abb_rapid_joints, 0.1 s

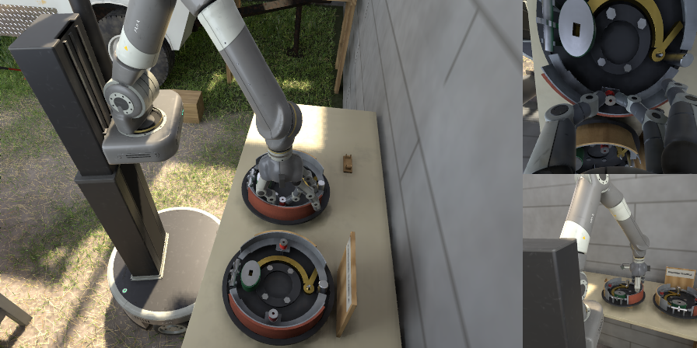R joints 16 23 -19 119 5 43 -54, 467 -247 96, 7 0 -100, 100 -5 7, 13, tips 0 -18 174, 30 95 176, 0 17 177, -30 95 176. Torso joints 770. Base. Camera 367 -839 827, 5 69 -73, 100 -7 0
MoveAbsJ [16.1,22.6,-18.7,119.0,4.6,42.8,-53.6], vmax, fine, tool0;
g_MoveTo 12.7;
Set_thumb [0.0,-18.5,174.2];
Set_index [30.3,95.0,175.9];
Set_middle [0.0,17.5,176.8];
Set_ring [-30.3,94.6,176.3];
Set_torso [769.5];
Set_base [0.0,0.0,0.0];

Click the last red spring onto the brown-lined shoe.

MoveAbsJ [16.0,22.5,-18.8,118.9,4.2,43.3,-53.5], vmax, fine, tool0;
g_MoveTo 12.9;
Set_thumb [0.0,-20.5,174.2];
Set_index [30.3,94.0,175.9];
Set_middle [0.0,18.5,176.8];
Set_ring [-30.3,94.1,175.8];
